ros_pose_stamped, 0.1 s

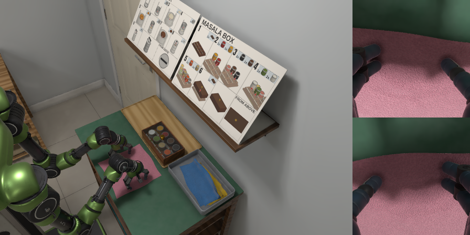R 486 -96 17, -1 0 -100, -100 2 1, 77, tips 0 -47 146, 12 46 147, -12 47 147. L 490 102 16, -1 1 -100, 100 -2 -1, 77, tips 0 48 145, 12 -46 147, -12 -47 147. Base. Camera 227 -877 1343, 37 58 -72, 84 -55 0
right_pose: {position: {x: 0.4859, y: -0.0963, z: 0.0170}, orientation: {x: 0.701, y: -0.714, z: -0.002, w: 0.003}}
right_gripper: {position: 0.0770}
right_thumb: {thumb_x: 0.0000, thumb_y: -0.0474, thumb_z: 0.1458}
right_index: {index_x: 0.0115, index_y: 0.0465, index_z: 0.1467}
right_middle: {middle_x: -0.0115, middle_y: 0.0468, middle_z: 0.1467}
left_pose: {position: {x: 0.4899, y: 0.1020, z: 0.0165}, orientation: {x: -0.713, y: -0.702, z: 0.003, w: 0.007}}
left_gripper: {position: 0.0772}
left_thumb: {thumb_x: 0.0000, thumb_y: 0.0477, thumb_z: 0.1453}
left_index: {index_x: 0.0115, index_y: -0.0464, index_z: 0.1465}
left_middle: {middle_x: -0.0115, middle_y: -0.0468, middle_z: 0.1466}
base: {forward: 0.0000, left: 0.0000, turn_left: 0.000}

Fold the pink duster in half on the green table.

right_pose: {position: {x: 0.4860, y: -0.0958, z: 0.0135}, orientation: {x: 0.701, y: -0.714, z: -0.004, w: 0.005}}
right_gripper: {position: 0.0582}
right_thumb: {thumb_x: 0.0000, thumb_y: -0.0411, thumb_z: 0.1456}
right_index: {index_x: 0.0115, index_y: 0.0416, index_z: 0.1468}
right_middle: {middle_x: -0.0115, middle_y: 0.0406, middle_z: 0.1466}
left_pose: {position: {x: 0.4902, y: 0.1011, z: 0.0128}, orientation: {x: -0.712, y: -0.702, z: 0.004, w: 0.010}}
left_gripper: {position: 0.0595}
left_thumb: {thumb_x: 0.0000, thumb_y: 0.0410, thumb_z: 0.1452}
left_index: {index_x: 0.0115, index_y: -0.0402, index_z: 0.1465}
left_middle: {middle_x: -0.0115, middle_y: -0.0420, middle_z: 0.1467}
base: {forward: 0.0000, left: 0.0001, turn_left: 0.000}
